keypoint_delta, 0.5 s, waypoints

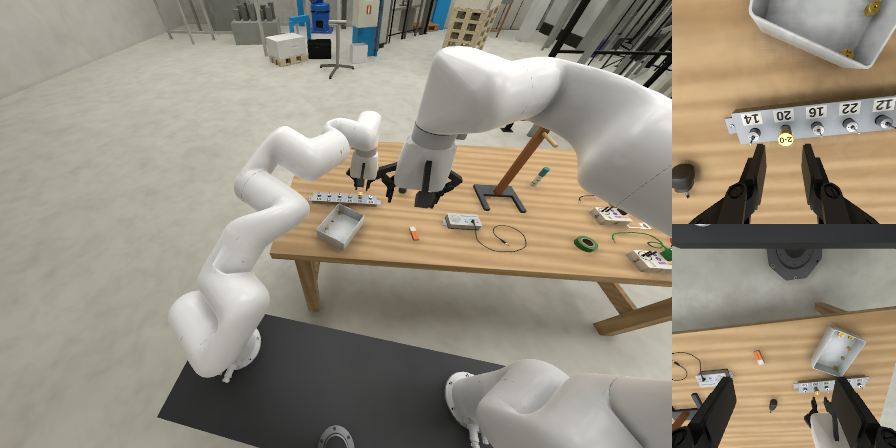R 177 368 382, 0 100 0, -98 0 20, 89. L 107 602 708, 0 100 0, -98 0 20, 36. Camera 701, 0 77 64, 100 0 0

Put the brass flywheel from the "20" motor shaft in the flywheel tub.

R500500500 L499538505500501500500501500
